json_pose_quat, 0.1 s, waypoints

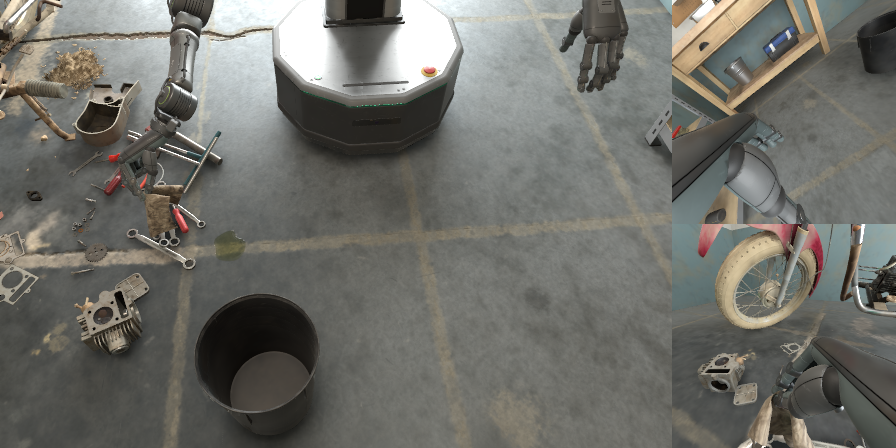R 507 -625 190, 59 0 -81, 13 -99 9, 0, tips 17 49 148, 28 60 150, 5 60 150, -12 51 66, -26 50 60. L 448 408 473, 0 0 -100, -100 0 0, 114, tips 18 13 147, 25 -124 148, 5 -125 149, -15 -125 145, -33 -123 122. Camera 1343 -205 1208, -57 5 -82, 8 100 0
{"right": {"position": [0.507, -0.625, 0.190], "rotation": [0.023, 0.949, 0.074, 0.307], "gripper": 0.000, "thumb": [0.017, 0.049, 0.148], "index": [0.028, 0.060, 0.150], "middle": [0.005, 0.060, 0.150], "ring": [-0.012, 0.051, 0.066], "little": [-0.026, 0.050, 0.060]}, "left": {"position": [0.448, 0.408, 0.473], "rotation": [0.001, 0.707, -0.707, -0.001], "gripper": 0.114, "thumb": [0.018, 0.013, 0.147], "index": [0.025, -0.124, 0.148], "middle": [0.005, -0.125, 0.149], "ring": [-0.015, -0.125, 0.145], "little": [-0.033, -0.123, 0.122]}}

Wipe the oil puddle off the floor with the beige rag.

{"right": {"position": [0.561, -0.579, 0.160], "rotation": [0.006, 0.946, 0.098, 0.308], "thumb": [0.021, 0.079, 0.136], "index": [0.024, 0.045, 0.143], "middle": [0.006, 0.045, 0.141], "little": [-0.025, 0.050, 0.060]}, "left": {"position": [0.448, 0.407, 0.473], "rotation": [0.000, 0.707, -0.707, 0.000]}}
